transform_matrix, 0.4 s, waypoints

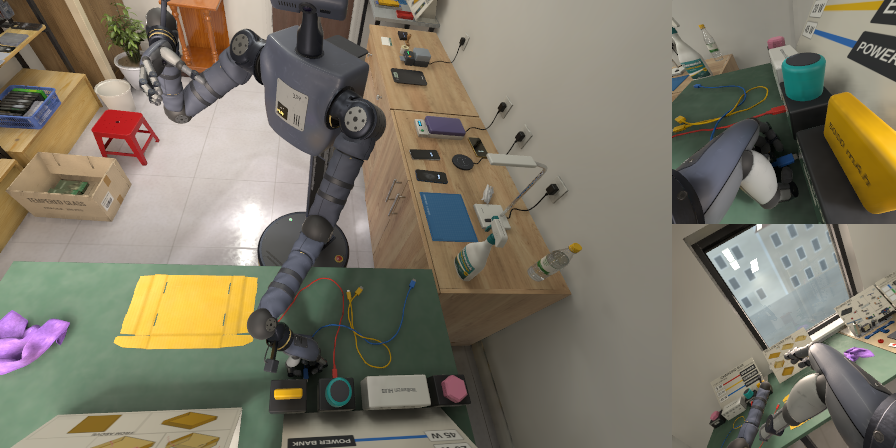R 379 -105 484, -4 93 -36, 99 10 13, 96, tips 15 -12 123, 21 106 124, 4 106 125, -13 107 122, -28 104 102. L 559 508 -3, 29 34 -89, 76 -65 0, 14, tips 17 -26 106, 17 -68 108, 7 -43 74, -10 -40 66, -22 -39 60. Base. Camera 690 571 917, -51 -29 -81, -64 76 13
right matrix: -0.160 0.986 -0.044 0.379 0.345 0.097 0.934 -0.105 0.925 0.135 -0.356 0.484; gripper: 0.096; thumb: 0.015 -0.012 0.123; index: 0.021 0.106 0.124; middle: 0.004 0.106 0.125; ring: -0.013 0.107 0.122; little: -0.028 0.104 0.102
left matrix: 0.585 0.758 0.290 0.559 0.676 -0.653 0.343 0.508 0.449 -0.005 -0.894 -0.003; gripper: 0.014; thumb: 0.017 -0.026 0.106; index: 0.017 -0.068 0.108; middle: 0.007 -0.043 0.074; ring: -0.010 -0.040 0.066; little: -0.022 -0.039 0.060
base: 0.000 0.000 0.000

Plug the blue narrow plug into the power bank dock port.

right matrix: -0.161 0.986 -0.044 0.378 0.344 0.098 0.934 -0.105 0.925 0.135 -0.355 0.484
left matrix: 0.585 0.756 0.294 0.559 0.674 -0.655 0.342 0.507 0.451 -0.002 -0.893 -0.008; index: 0.017 -0.067 0.107; ring: -0.010 -0.040 0.065; little: -0.021 -0.039 0.059
